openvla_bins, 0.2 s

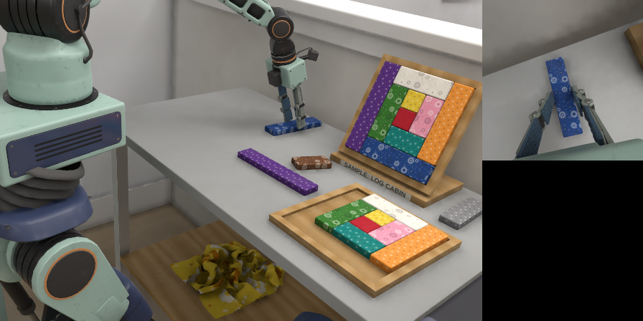R 149 -121 1370, 20 77 61, 57 41 -71, 43. Base. Camera 521, 8 -89 -44

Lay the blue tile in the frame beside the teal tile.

129 113 119 128 128 128 66 128 128 128
